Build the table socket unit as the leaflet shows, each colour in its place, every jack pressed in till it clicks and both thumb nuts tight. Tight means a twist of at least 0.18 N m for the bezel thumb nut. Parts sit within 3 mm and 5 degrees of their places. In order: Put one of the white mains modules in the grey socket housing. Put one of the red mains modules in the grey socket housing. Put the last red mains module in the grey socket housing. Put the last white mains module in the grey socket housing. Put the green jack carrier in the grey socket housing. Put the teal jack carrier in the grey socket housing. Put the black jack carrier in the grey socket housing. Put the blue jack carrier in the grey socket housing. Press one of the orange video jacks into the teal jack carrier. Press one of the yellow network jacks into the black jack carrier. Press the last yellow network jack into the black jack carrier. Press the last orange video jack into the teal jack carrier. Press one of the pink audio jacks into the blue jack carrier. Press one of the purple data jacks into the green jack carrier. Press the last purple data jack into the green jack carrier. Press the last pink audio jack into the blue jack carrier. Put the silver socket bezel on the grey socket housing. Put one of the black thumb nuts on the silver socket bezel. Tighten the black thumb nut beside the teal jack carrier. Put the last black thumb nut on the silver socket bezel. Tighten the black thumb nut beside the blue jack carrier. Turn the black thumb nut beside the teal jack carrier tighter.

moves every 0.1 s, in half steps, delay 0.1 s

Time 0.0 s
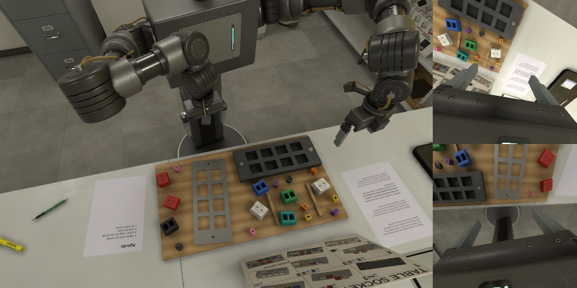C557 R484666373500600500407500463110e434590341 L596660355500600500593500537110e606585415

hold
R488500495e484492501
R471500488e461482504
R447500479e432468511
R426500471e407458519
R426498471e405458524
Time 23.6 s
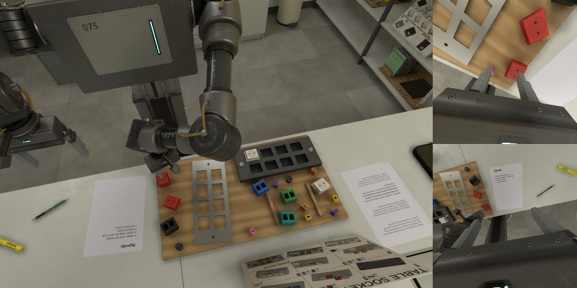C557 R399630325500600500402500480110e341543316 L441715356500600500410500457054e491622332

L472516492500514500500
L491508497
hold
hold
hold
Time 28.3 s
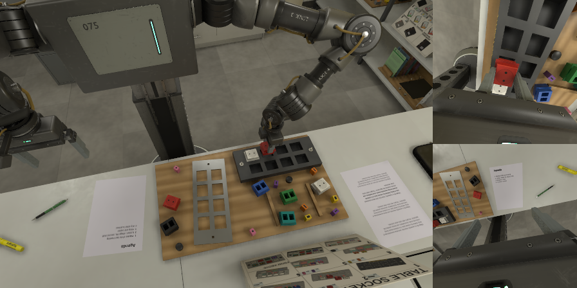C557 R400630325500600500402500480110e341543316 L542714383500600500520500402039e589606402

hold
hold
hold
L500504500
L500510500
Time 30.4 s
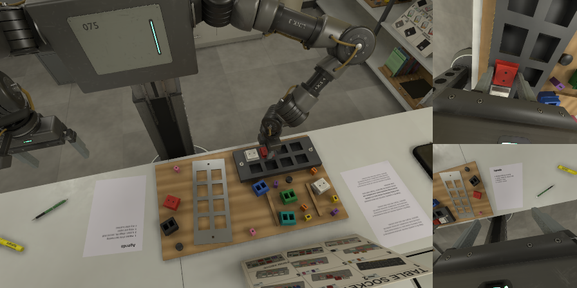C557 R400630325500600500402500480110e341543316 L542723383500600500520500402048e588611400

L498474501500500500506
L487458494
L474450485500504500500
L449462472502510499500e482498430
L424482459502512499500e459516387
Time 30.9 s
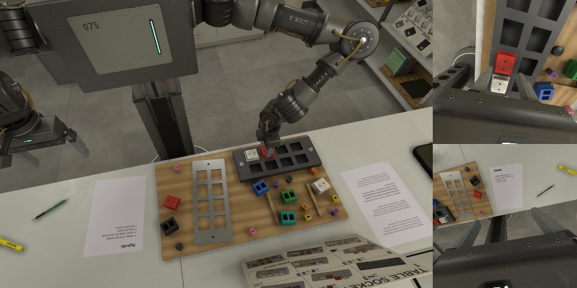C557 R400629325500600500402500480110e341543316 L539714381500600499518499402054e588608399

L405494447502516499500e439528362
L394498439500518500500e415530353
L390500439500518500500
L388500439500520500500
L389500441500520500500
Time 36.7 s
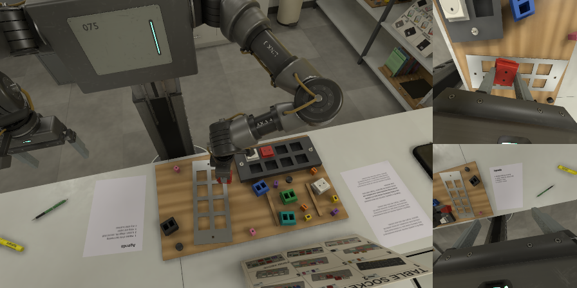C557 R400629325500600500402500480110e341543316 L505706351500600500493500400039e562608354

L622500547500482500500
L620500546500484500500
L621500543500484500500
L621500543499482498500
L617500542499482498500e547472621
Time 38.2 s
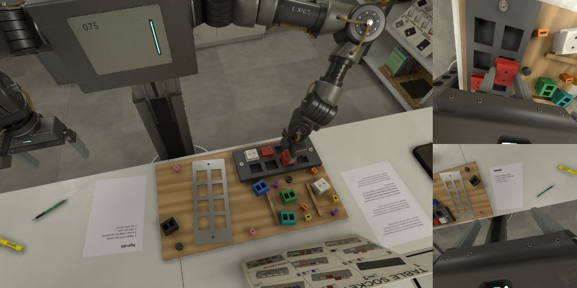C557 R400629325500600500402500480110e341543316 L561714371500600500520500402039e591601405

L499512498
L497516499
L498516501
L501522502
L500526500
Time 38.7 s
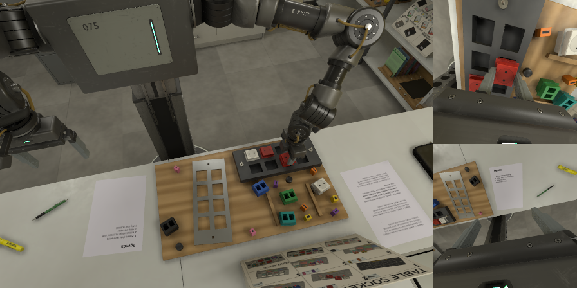C557 R400630325500600500402500480110e341543316 L561718371500600500520500402039e590604403

L498524501
L500518500
L500510500
L498506501
hold
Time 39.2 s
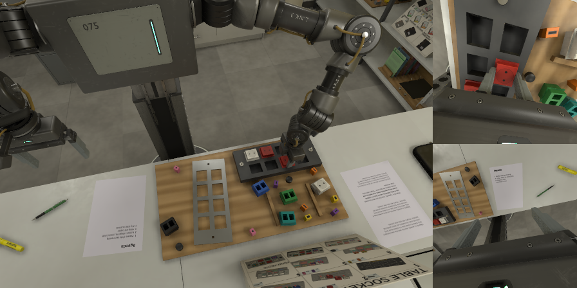C557 R400630325500600500402500480110e341543316 L561723371500600500520500402039e589606402

hold
hold
L500502500500498500514
L500502500500498500509
hold
hold
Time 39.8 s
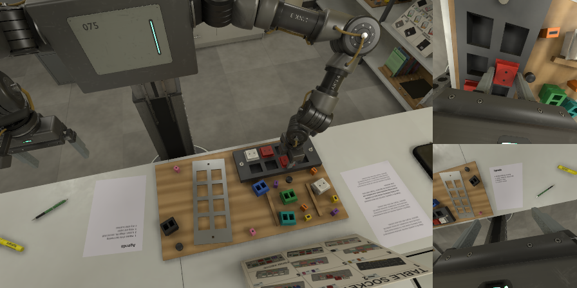C557 R400630325500600500402500480110e341543316 L561723371500600500521500402051e589606402

L500494500
L500482500
L503470497500500500506
L510462491500498500500
L526466475500492500500
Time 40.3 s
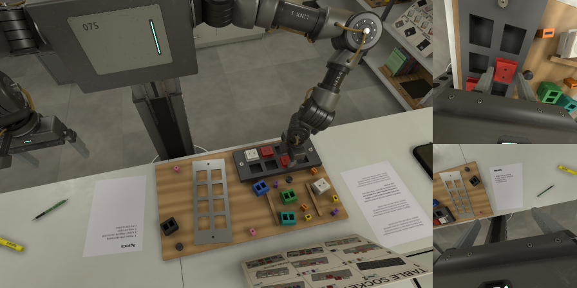C557 R400629325500600500402500480110e341543316 L562718370500600500521500402054e590604404

L547480456500484500500e500484487
L566494439500478500500e496492474
L580498424500474500500e492498463
L582502423500472500500e488500451
L577504427500474500500e485508448
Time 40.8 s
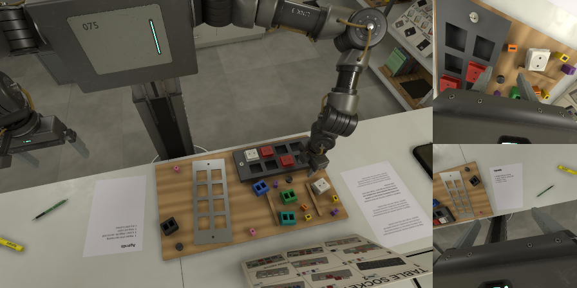C557 R400630325500600500402500480110e341543316 L577715356500600500538500408054e589602399

L561506442500480500500
L540510462500486500500
L521508481499492498500
L508504493
hold
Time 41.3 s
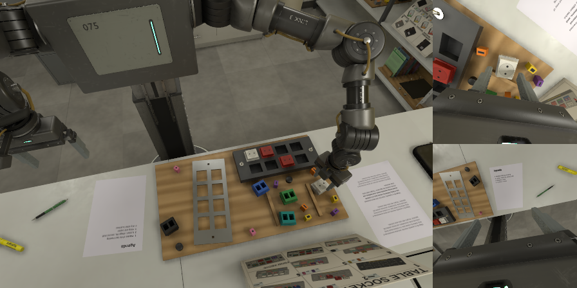C557 R400630325500600500402500480110e341543316 L589717345500600500551500414054e586604389

hold
hold
L499510498
L499522498
L500528500
L502526499
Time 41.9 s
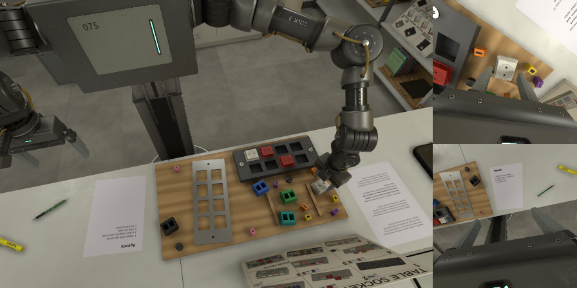C557 R400630325500600500402500480110e341543316 L589720345500600500551500414054e585607388

L500520500
L498512501
L498506501
L500502500
hold
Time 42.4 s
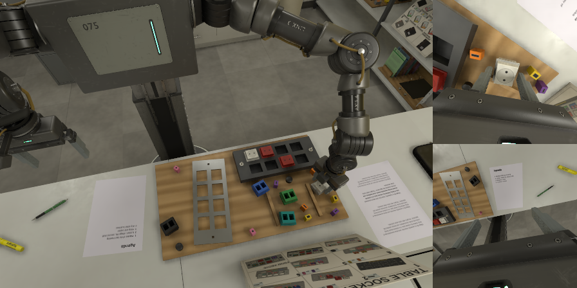C557 R400629325500600500402500480110e341543316 L589724345500600500551500414054e584609387

L500500500500500500478
hold
hold
hold
hold
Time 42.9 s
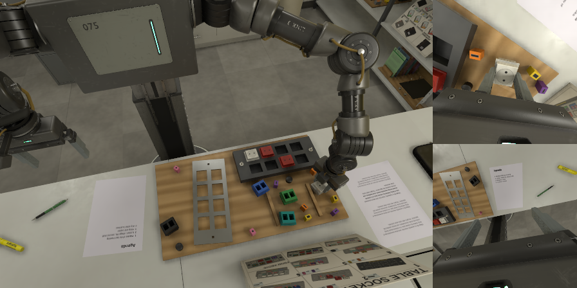C557 R400630325500600500402500480110e341543316 L589724345500600500551500414039e584609386

hold
L500486500500500500490
L500470500
L500446500
L499430504
L493438517500504500500
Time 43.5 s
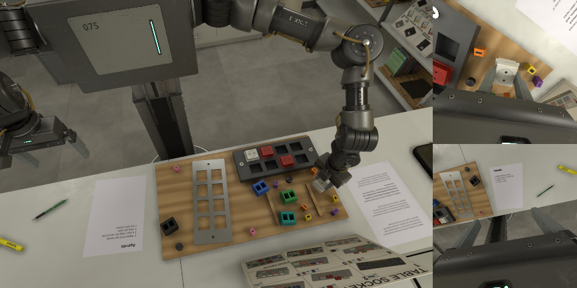C557 R400630325500600500402500480110e341543316 L589716345500600499551499414039e586605389

L485458532501510502500
L475480560501520502500e517476553
L465492587502528499500e518480568
L457500602500530500500e516486577
L457502600500530500500
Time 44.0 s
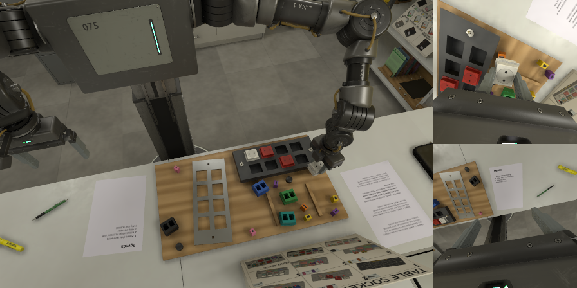C557 R400630324500600500402500480110e341543316 L583709359501600500536500407039e591598402

L464510579501524502500
L477520554501516502500
L490526526500508500500
L496526508500504500500
hold
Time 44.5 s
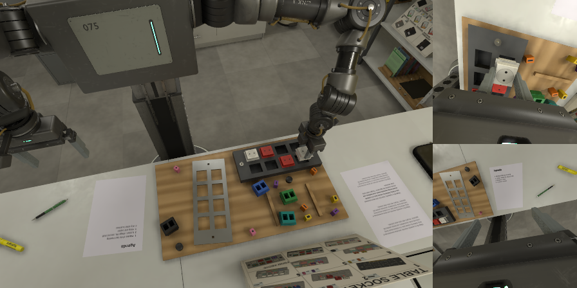C557 R400629325500600500402500480110e341543316 L576714375500600500520500402039e592598414

L500504500
hold
hold
L500506500
L501512497
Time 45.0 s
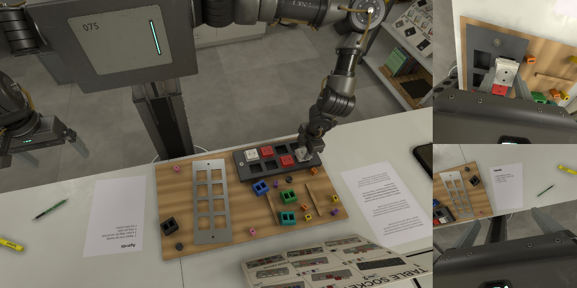C557 R400629325500600500402500480110e341543316 L576715375500600500520500402039e592599413

L500516500
L500518500
L500522500
L500526500
L500524500
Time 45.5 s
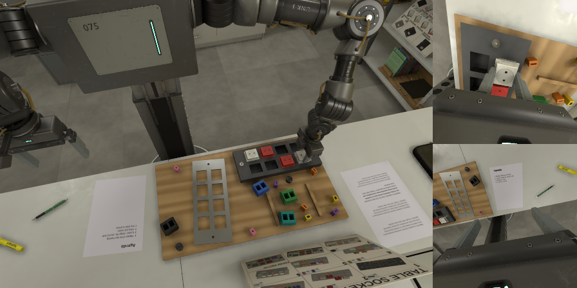C557 R400629325500600500402500480110e341543316 L576720374500600500520500402039e591601411

L500518500
L498510501
Le499508503
L500502500
hold
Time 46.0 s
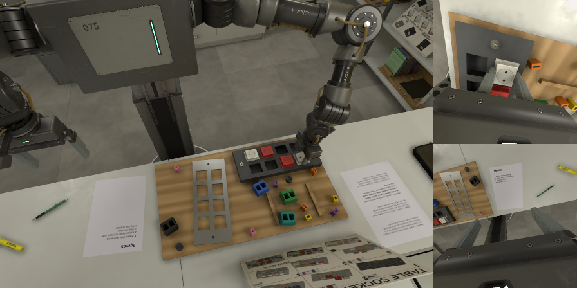C557 R400629325500600500402500480110e341543316 L577723374500600500520500402039e591604409

L500502500
hold
L500502500500500500514
L500502500500500500509
hold
hold
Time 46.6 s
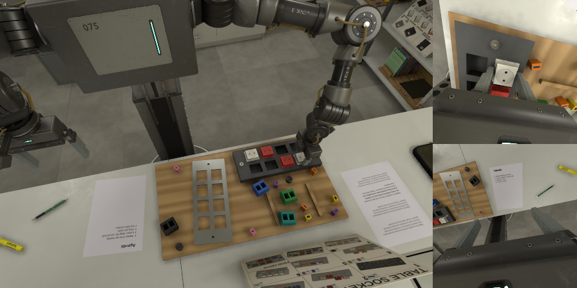C557 R400630325500600500402500480110e341543316 L577723374500600500520500402048e591604409

L500498500
L500488500
L497474499500500500506
L494462487
L487458473500498500500
L472472446
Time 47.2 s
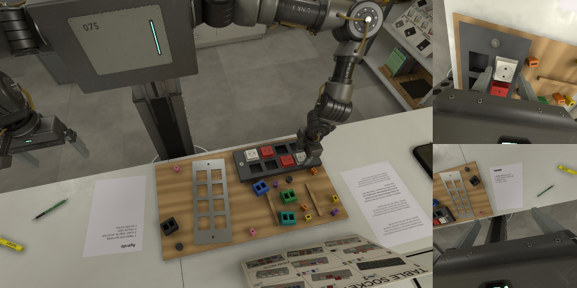C557 R400629325500600500402500480110e341543316 L576719373500600500520500402054e591602411

L458488417500496500500
L449498393500494500500
L447500387502492499500
L446504391502494499500
L449506401500494500500
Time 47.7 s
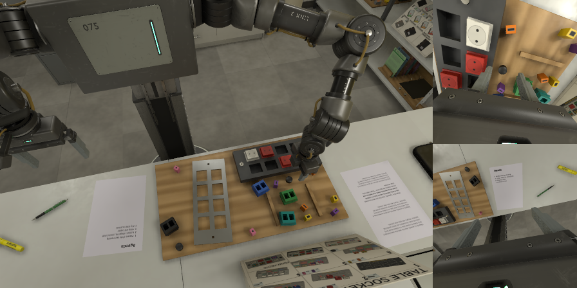C557 R400630324500600500402500480110e341543316 L564715348500600500525500403054e585605386

L463510432
L478512457500498500500
L491508480
hold
hold
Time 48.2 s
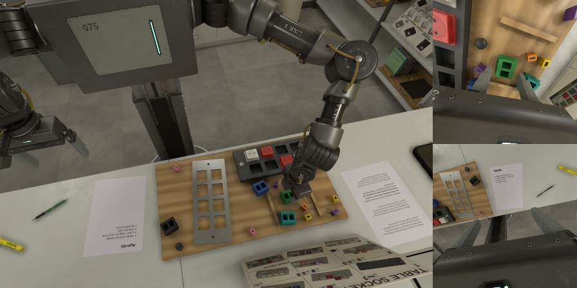C557 R400630325500600500402500480110e341543316 L557717335500600501528501404054e579609376

hold
L500510500
L500522500e494508494
L500528500e491512490
L500526500e492514494
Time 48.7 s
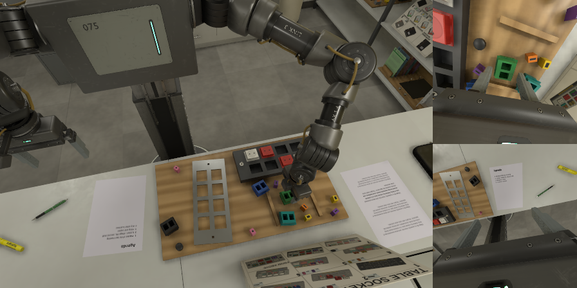C557 R400629325500600500402500480110e341543316 L557720335500600500528500404054e578610375

L501520502e496512499
L501512502e497506499
L501506502
hold
hold
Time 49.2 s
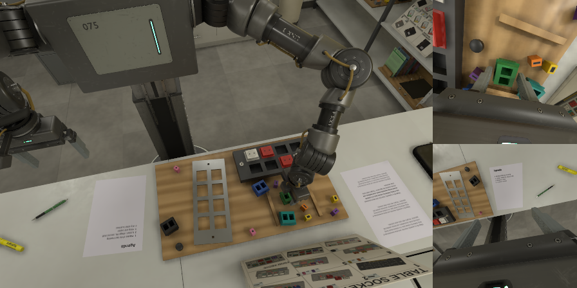C557 R400630325500600500402500480110e341543316 L557724335500600500528500404054e577612374

L499500498500500500478
hold
hold
hold
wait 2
L500486500
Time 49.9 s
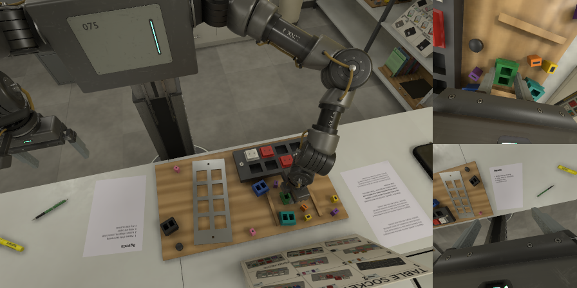C557 R400630325500600500402500480110e341543316 L557724335500600500528500404039e577612374

L501468502500500500490
L501442502
L499426504
L499436521500500500500
L500458546500502500500
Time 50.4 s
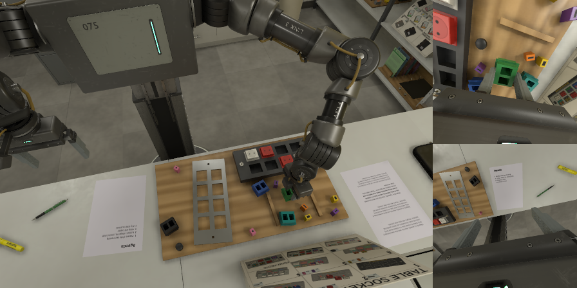C557 R400630325500600500402500480110e341543316 L557712335500600500528500404039e582604379

L500478580500504500500
L503492606500504500500e535484581
L503500627500506500500
L500500630501506502500
L499500626501506502500
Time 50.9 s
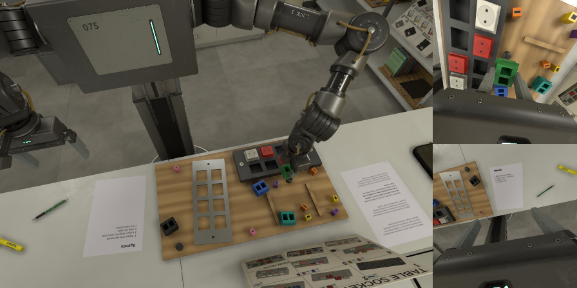C557 R400630324500600500402500480110e341543316 L558708357501600499525499403039e589601395

L500502618
L501514594500504500500
L501526567
L501532535
L502528512
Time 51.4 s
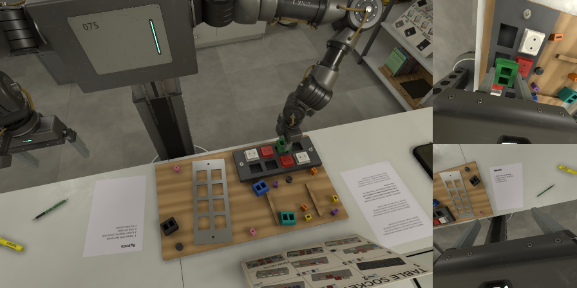C557 R400629325500600500402500480110e341543316 L558711386500600499521499402039e592600418

L500516500
hold
hold
hold
L500506500
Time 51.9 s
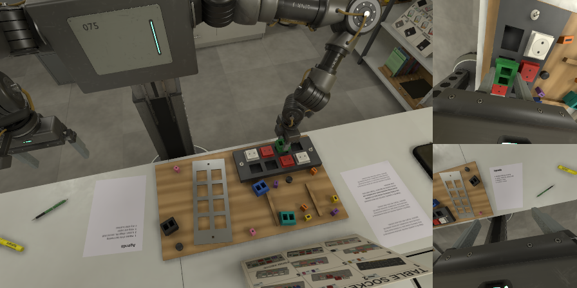C557 R400630325500600500402500480110e341543316 L558714386500600499521499402039e592601417

L501512497
L501516497
L500518500
L499522503e498506480
L498526501e497508478
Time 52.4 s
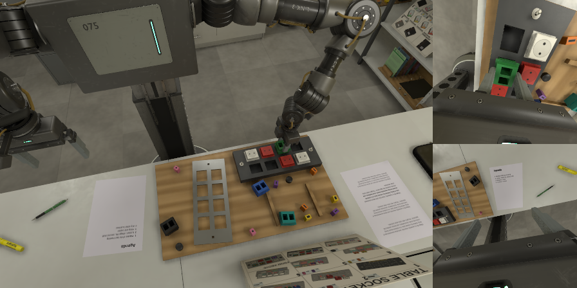C557 R400630325500600500402500480110e341543316 L558718386500600500521500402039e591603414

L500524500e495514485
L500518500e496514493
L500510500
L500506500
hold
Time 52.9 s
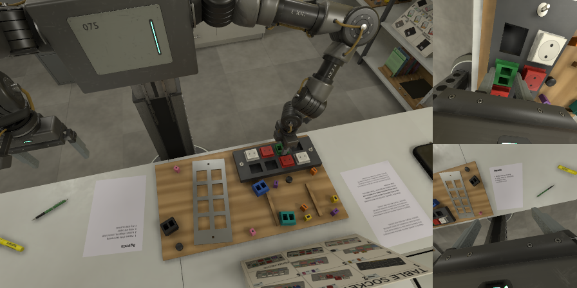C557 R400630325500600500402500480110e341543316 L558723386500600500521500402039e591606412

hold
hold
L500502500500500500514
L500502500500500500509
hold
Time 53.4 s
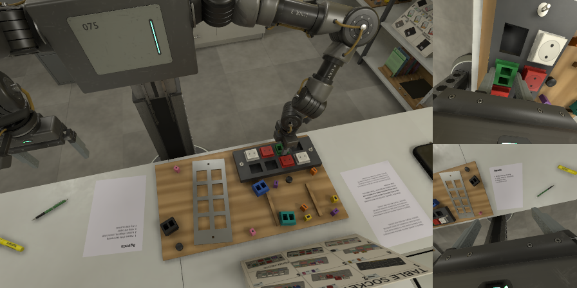C557 R400630325500600500402500480110e341543316 L558723386500600500521500402046e591606412

hold
L498498501
L498486501
L499472498500500500506
L500458487500502500500
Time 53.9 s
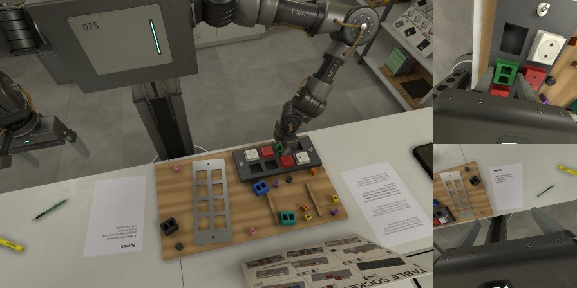C557 R400630325500600500402500480110e341543316 L558721386500600500521500402048e591605412

L498454467
L496466436500504500500
L493486408502508499500
L492496385502510499500
L491498373500510500500e474508393
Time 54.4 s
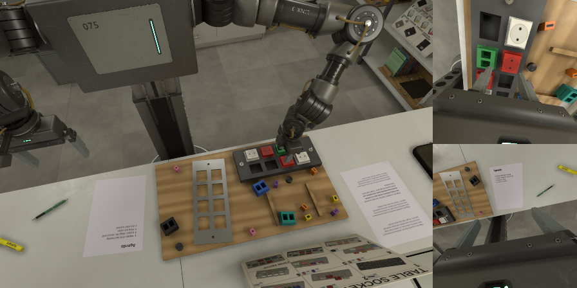C557 R400629325500600500402500480110e341543316 L557714370500600500516500401054e591603406

L492500370500508500500e466504389
L492498370500508500500
L491498373500510500500
L491500373499510498500
L492506378499510498500
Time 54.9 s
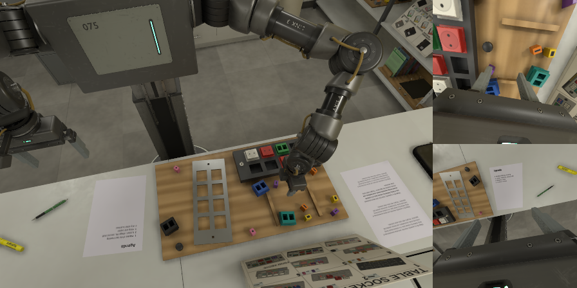C557 R400629325500600500402500480110e341543316 L554714333500600500507500400054e579606374

L493512393500508500500
L494516422500506500500
L496518455
L500512481497502499500
hold
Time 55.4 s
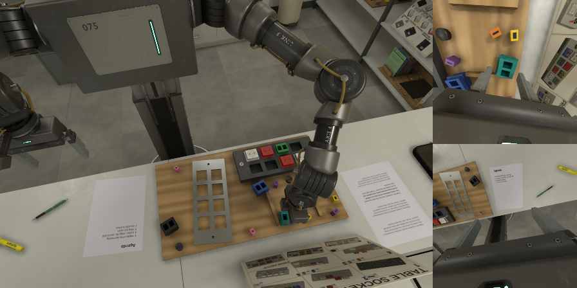C557 R400630324500600500402500480110e341543316 L553717315500600501502501400054e568610360

hold
hold
L500512500
L500524500e491510492
L501528502
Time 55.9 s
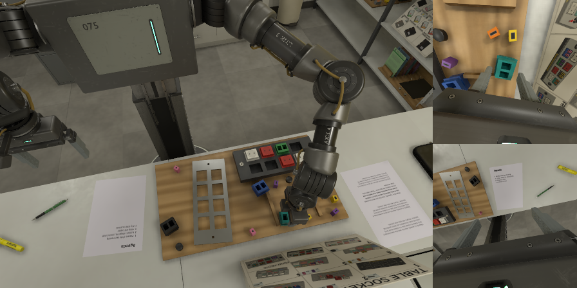C557 R400630325500600500402500480110e341543316 L553719315500600500502500400054e568610360

L500524500
L500518500
L500512500
L500506500
hold
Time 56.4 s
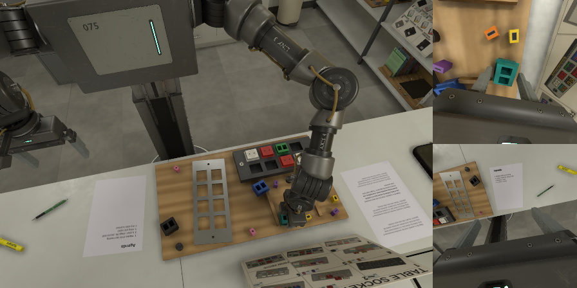C557 R400629325500600500402500480110e341543316 L553724315500600500502500400054e566613359

hold
L500500500500500500477
hold
hold
hold
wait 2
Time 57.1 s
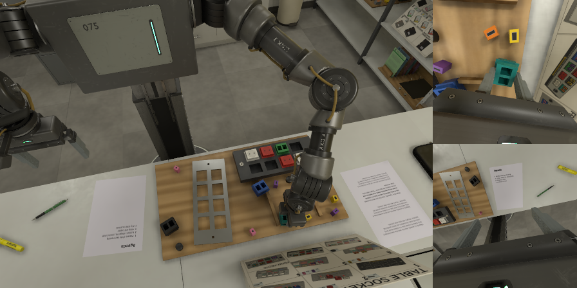C557 R400630325500600500402500480110e341543316 L553724315500600500502500400039e566614359

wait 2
L501484502
L501466502
L498440501
L496426506
L489434525500498500500
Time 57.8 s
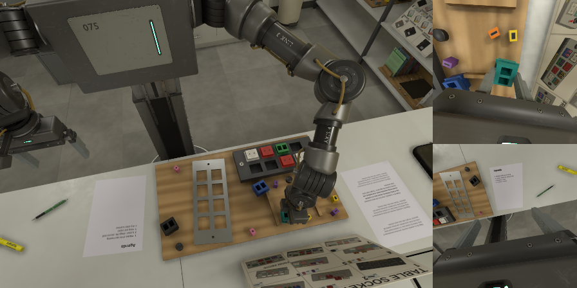C557 R400630325500600500402500480110e341543316 L553715315500600499502499400039e568609360

L476456550502494499500
L461480582502490499500e532486540
L450494604501488502500e532496547
L444502619501488502500
L441502624501488502500
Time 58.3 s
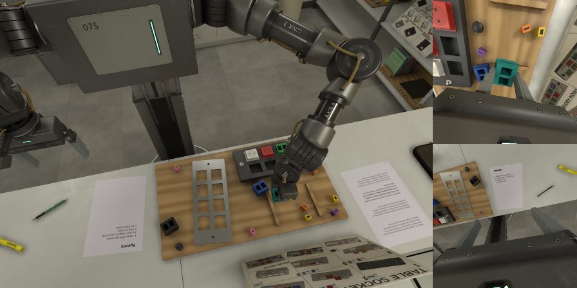C557 R400630325500600500402500480110e341543316 L543708337500600500510500401039e578604373

L444500619501488502500
L446502614503488501500
L456514592502490499500e502522514
L468526563500494500500e497524505
L483532533
